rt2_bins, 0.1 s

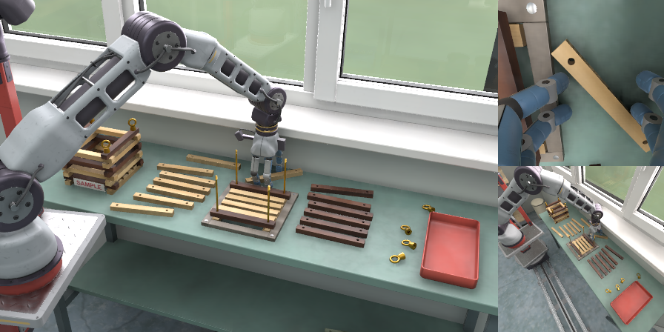R 771 496 739, 0 0 -100, 20 98 0, 65, tips 18 -19 148, 18 62 147, -18 62 147, -18 -18 146. Base. Camera 932 -828 1584, -13 85 -52, 99 15 0

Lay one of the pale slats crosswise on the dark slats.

0 128 128 128 128 128 128 135 128 126 127 128 125 128 128 125 128 128 127 128 128 128 128
